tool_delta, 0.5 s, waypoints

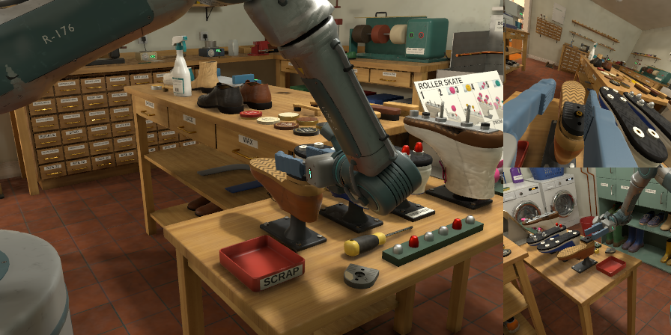R 105 256 859, -34 10 93, 94 -5 35, 52. Camera 447, -1 31 95, 100 3 0

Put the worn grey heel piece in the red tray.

R481497441498454406516
